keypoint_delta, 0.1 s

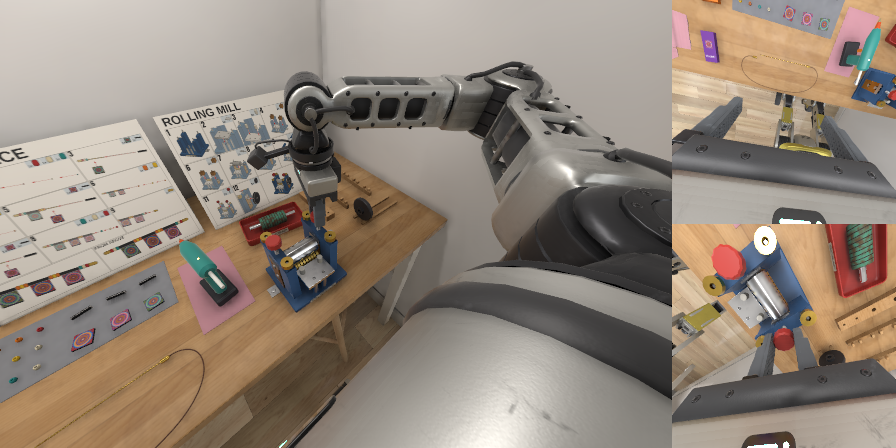R -38 312 326, 0 100 0, -35 0 94, 26. L -353 118 18, 0 100 0, 76 0 64, 110. Base. Head -40 46. Camera 470, 0 72 69, 100 0 0

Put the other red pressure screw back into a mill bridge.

R501502501482500523519500476 L500500501 B500500500
